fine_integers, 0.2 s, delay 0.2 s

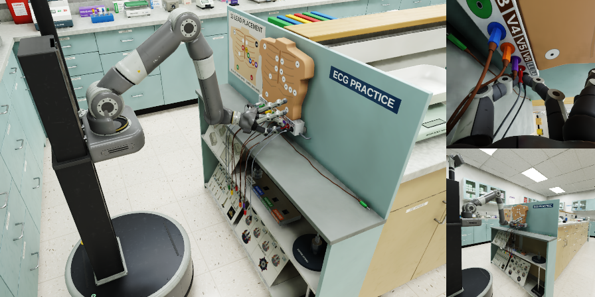R 718 -147 863, 84 -51 -17, -4 -39 92, 5, tips 0 -16 175, 30 127 155, 0 12 178, -30 125 156. Base. Camera 5 -1159 1580, 33 76 -56, 91 -42 -2
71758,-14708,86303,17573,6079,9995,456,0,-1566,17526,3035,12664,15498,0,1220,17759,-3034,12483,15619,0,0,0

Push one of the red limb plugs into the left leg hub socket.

73105,-14635,86176,15639,6942,8915,0,0,1230,16091,3034,12711,15528,0,-2882,15164,-3034,12426,15651,7,2,0
